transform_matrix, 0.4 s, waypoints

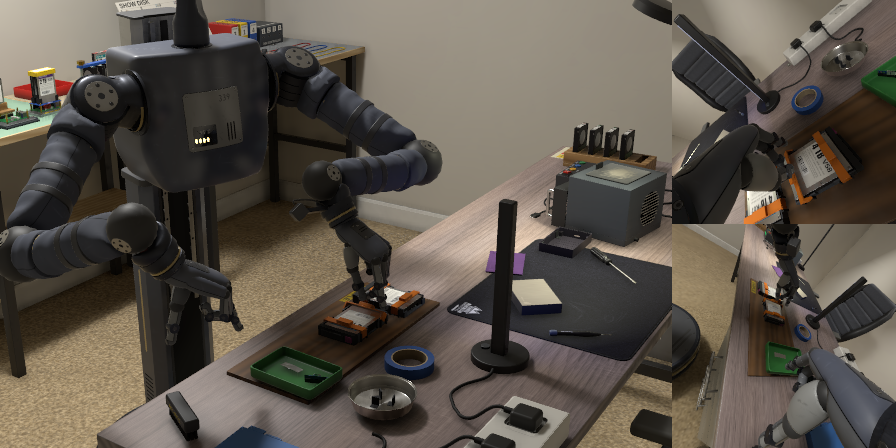R 528 -267 114, 0 0 -100, 23 97 0, 67, tips 15 -10 124, 15 100 126, 6 44 74, -10 40 66, -22 39 59. L 494 80 61, -1 -1 -100, -94 -33 2, 11, tips 18 -46 123, 23 -94 128, 7 -50 125, -10 -40 65, -21 -39 59. Base. Camera 1704 -905 798, -74 57 -36, 61 79 -1
right matrix: -0.973 0.233 0.005 0.528 0.233 0.973 0.000 -0.267 -0.004 0.001 -1.000 0.114; gripper: 0.067; thumb: 0.015 -0.010 0.124; index: 0.015 0.100 0.126; middle: 0.006 0.044 0.074; ring: -0.010 0.040 0.066; little: -0.022 0.039 0.059
left matrix: 0.331 -0.944 -0.014 0.494 -0.944 -0.331 -0.009 0.080 0.004 0.016 -1.000 0.061; gripper: 0.011; thumb: 0.018 -0.046 0.123; index: 0.023 -0.094 0.128; middle: 0.007 -0.050 0.125; ring: -0.010 -0.040 0.065; little: -0.021 -0.039 0.059
base: 0.000 0.000 0.000

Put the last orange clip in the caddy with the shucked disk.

right matrix: -0.973 0.233 0.005 0.528 0.233 0.973 0.000 -0.268 -0.005 0.001 -1.000 0.115; index: 0.015 0.104 0.124; little: -0.021 0.040 0.059
left matrix: 0.326 -0.945 -0.007 0.494 -0.945 -0.326 -0.008 0.080 0.005 0.009 -1.000 0.061; gripper: 0.014; thumb: 0.015 -0.043 0.124; index: 0.023 -0.099 0.125; middle: 0.006 -0.051 0.125; little: -0.021 -0.039 0.060
base: 0.000 0.000 -0.001
